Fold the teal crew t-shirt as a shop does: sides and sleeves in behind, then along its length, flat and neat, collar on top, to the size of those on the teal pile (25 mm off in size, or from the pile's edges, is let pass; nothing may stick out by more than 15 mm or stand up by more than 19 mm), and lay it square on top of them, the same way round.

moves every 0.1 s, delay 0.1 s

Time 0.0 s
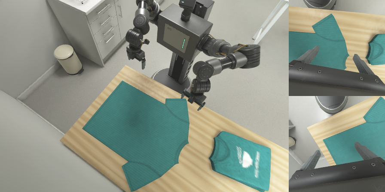C563 R486714421500600500574500433110e499638493 L569731355500600500574500433110e625656383

hold
B501500505
B505500519
L501500500 B510500537
B514501552
R502501497 B517501563
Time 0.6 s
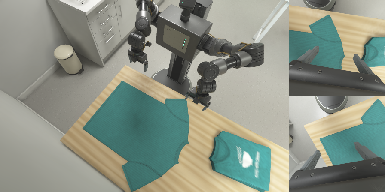C563 R491714413500600500579500438110e499638487 L579731353500600500579500438110e630656384

L502501499 B518501567
B518501564
R500499501 B515501556
B511500542
L499499501 B507500525
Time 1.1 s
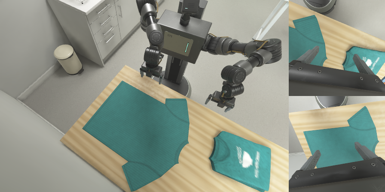C563 R511714388500600500590500457110e502638462 L610731349500600500590500457110e653656392

R498499502
R497500502 L497498501
hold
hold
hold
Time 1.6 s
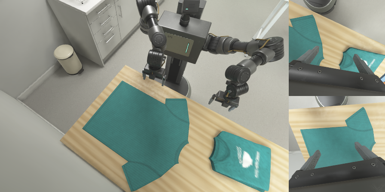C563 R513714386500600500592500460110e503638458 L613731350500600500592500460110e657656394

hold
hold
hold
R496501503500501500500 L497500503500501500500
R492502506500503500497 L495502505500503500497
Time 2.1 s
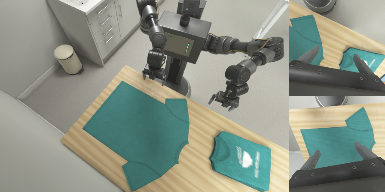C563 R513714386500600500591500460110e503638458 L613731350500600500591500460110e657656394

R487503510500506500500 L491503508500506500500
R482504513500508500493 L488504511500508500493
R477506516500510500500 L485506515500510500500
R472508520500512500495 L482508518500512500495
R468510523500514500500 L479510521500514500500
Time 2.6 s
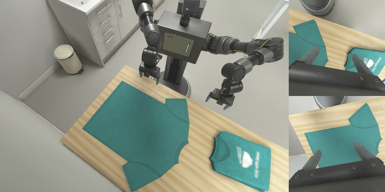C563 R504717392500600500585500447098e494636463 L607733355500600500585500447098e656656393

R464513525500516500495e464498516 L477511522500516500495
R462515526500518500500e455504513 L476512523500518500500
R462516526500519500495e448510511 L475513524500519500495
R464517526500519500500e447514511 L476514523501519500500
R465518525500519500495e449517510 L477515522501519500495
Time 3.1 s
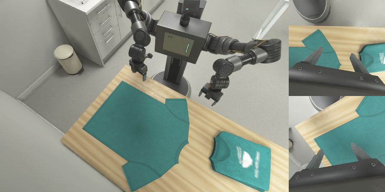C563 R486724405500600499566499425088e473638470 L596739366501600500566499425088e651656391

R467520524501519500500e452521509 L479515521500519501500
R469521522501519500495e457521509 L480516520500519501495
R471521521501519501500e460523509 L481516518500519501500
R473522520500519501494e464522510 L482517517500519500494
R474523518500519500500e466522510 L484518516500519500500
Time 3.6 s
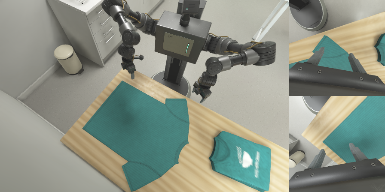C563 R473733414500600500542500409072e455646474 L587746375500600500542500409072e646657389

R476524517500519500495e468524509 L484518515500519500495
R478525516500519500500e471524508 L486518515501519500500
R480527514500519500495 L487518513501519500495
R481527513500519500500 L488519512500519500500e483505494
R483528512500519500495 L489520511500519501495e483506494
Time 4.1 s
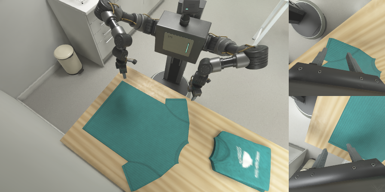C563 R461746423500600500507500400062e438659479 L579756383500600500508500400062e635660384

R485529511500519500500 L491521510500519500500
R487530510500519500494 L492521508500519500494
R489531508500519500500 L493521507500519500500
R490531507500519500496e483528499 L493521506500519501496
R492531506500519500500e485529497 L495521505500519500500
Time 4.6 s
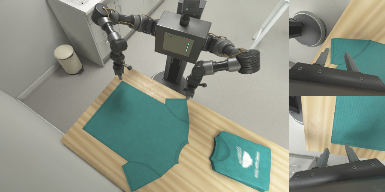C563 R455761427500600500476500403047e430670480 L575766387500600500476500403047e628664381

R494531505500518500496 L496521504500518500496
R496528503500515500500 L497519503500515500500
R497525502500513500500 L498517502500513500500
R499520501500511501500 L500514501500511500500
R499517501500509501497 L500511501500509500497
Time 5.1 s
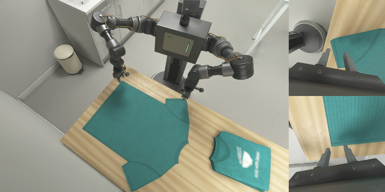C563 R453774429500600500452500412043e426680478 L574775388501600500452500412043e623671377

R500513500500507500500 L500508500500507501500
R500509500500505500500 L500506500500505501500
R500504500
hold
hold
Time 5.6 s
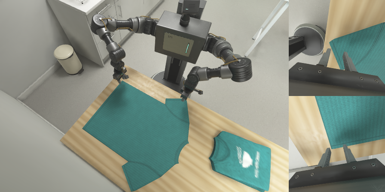C563 R452778429500600500446500416040e425682477 L574778388500600500446500416040e623673376

R500504500 L500503500
R500509500e496510499 L501508499
R499514500e494518498 L501514498
R499516500 L502517498
R499517500 L501517498e500521491
R499517500 L502517498e501522491
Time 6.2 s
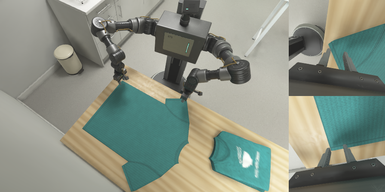C563 R452784429500600500446500416040e424689476 L574783387500600500446500416040e622678373

R500515501 L501515498500500500500e500518493
R500511500 L501512498
R500507501
L500502500
R500500500
